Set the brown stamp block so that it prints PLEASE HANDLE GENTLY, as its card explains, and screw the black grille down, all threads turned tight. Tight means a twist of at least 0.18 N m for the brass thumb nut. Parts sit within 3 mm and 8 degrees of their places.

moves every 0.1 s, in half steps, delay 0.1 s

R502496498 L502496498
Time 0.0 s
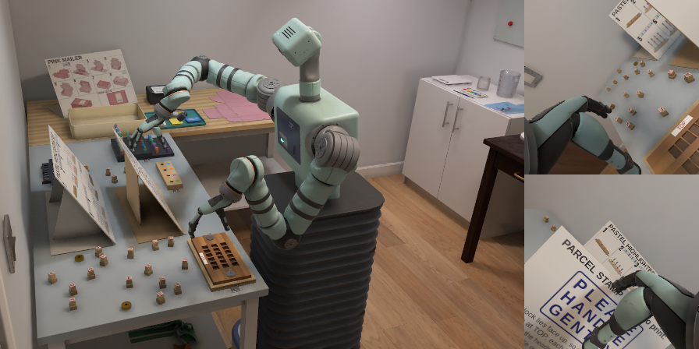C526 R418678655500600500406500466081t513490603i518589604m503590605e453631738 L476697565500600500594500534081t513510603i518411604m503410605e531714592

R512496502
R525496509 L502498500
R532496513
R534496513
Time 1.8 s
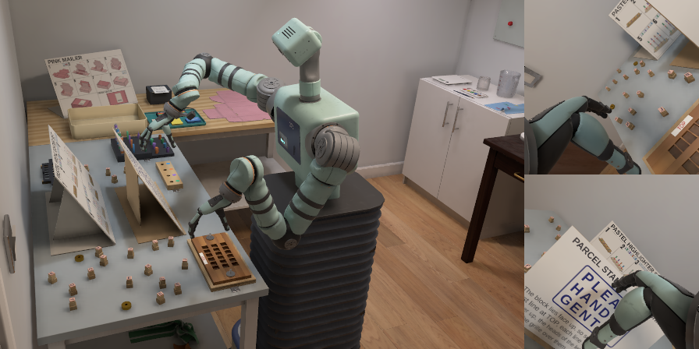C526 R426677658500600500406500466081t513490603i518589604m503590605e455629741 L476697565500600500594500534081t513510603i518411604m503410605e531714591

R503478595 L430460531500492500500
R503472615 L415452536500492502500e435460480
R503470623 L404446540500494502500e432454455
R504470621 L398446538500496502500e431444439
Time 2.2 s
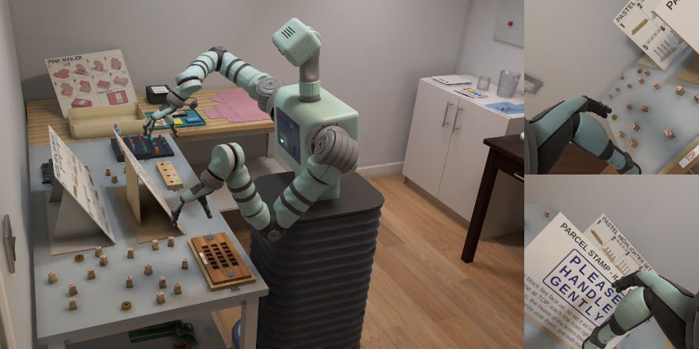C526 R426673677500600500406500466081t513490603i518589604m503590605e470624757 L461690571501600500592499539081t513510603i518411604m503410605e518707592

R502470609 L397446536e431432427
R501474594 L399444536501498504500e433420429
R502480578 L401446537e438406424
R504482562 L407448536e445392419
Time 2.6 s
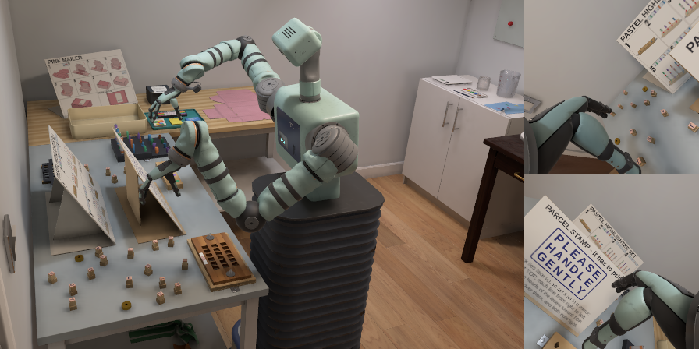C526 R426668702500600500406500465081t513490603i518589604m503590605e494616768 L438679580501600500591499541081t513510603i518411604m503410605e503692580

R503488535 L418454530e454396444
L430460524e462408474
L441464519e469422490
R502496498 L454470513e477442501
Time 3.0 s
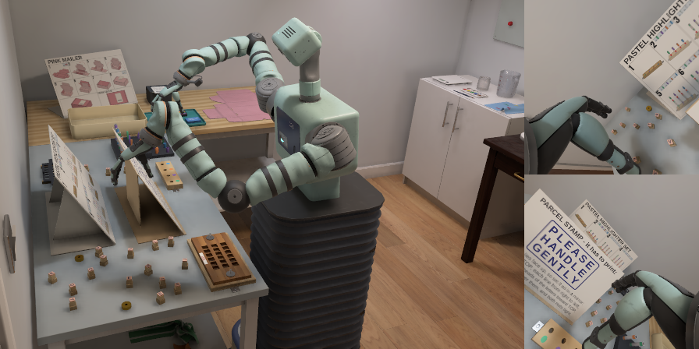C526 R426666710500600500406500466081t513490603i518589604m503590605e501614769 L418669587501600499591499542081t513510603i518411604m503410605e492670570

L476482507e489468504
hold
hold
hold
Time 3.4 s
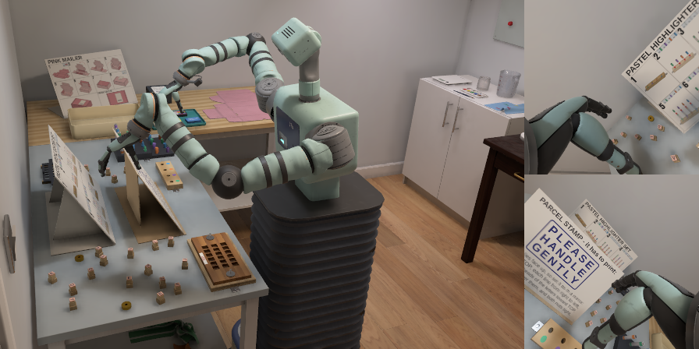C526 R426666710500600500406500466081t513490603i518589604m503590605e501614769 L412666590500600500591500541081t513510603i518411604m503410605e489662570

hold
hold
L504496499
R502498498 L506494499
hold
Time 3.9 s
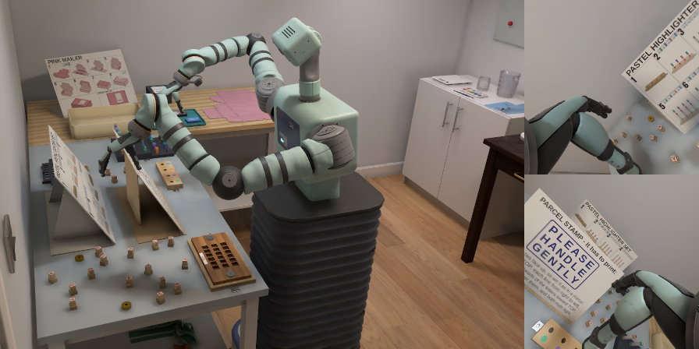C526 R426666710500600500406500466081t513490603i518589604m503590605e501614769 L412666589500600500591500541081t513510603i518411604m503410605e489662570

R502496498
hold
hold
B499497499
B498487494
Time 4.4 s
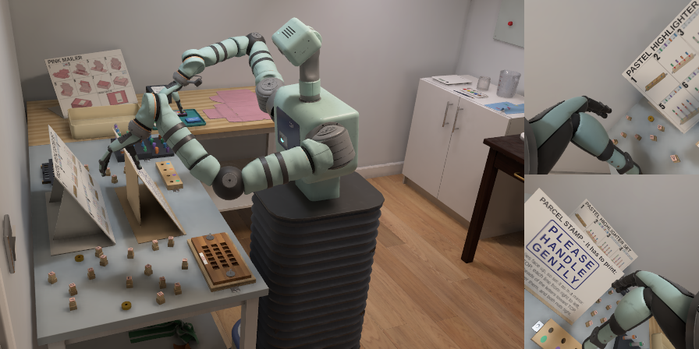C526 R426666710500600500406500466081t513490603i518589604m503590605e501614769 L412666589500600500591500541081t513510603i518411604m503410605e489662570

B496474489
L500496512498500500500 B493462484
B490452479
B489445476
